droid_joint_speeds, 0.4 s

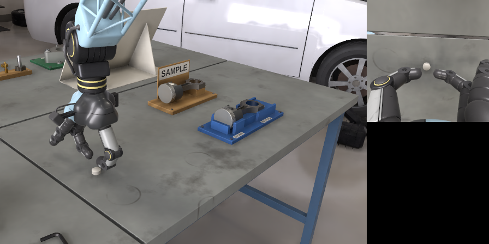R joints -20 66 -40 80 -131 -50 163, 851 -59 34, 3 -1 -100, 95 -31 3, 25, tips 0 -26 158, 30 122 160, 0 23 160, -30 125 157. Torso joints 566. Camera 381 553 490, 35 -84 -42, -91 -41 5

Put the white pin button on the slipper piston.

[0.01, 0.06, 0.02, -0.02, 0.04, 0.04, -0.02, 0.91, 0.000, 0.006, 0.000, 0.000, 0.000, 0.000, 0.000, -0.016, 0.000, 0.000, 0.000, 0.000, 0.000]
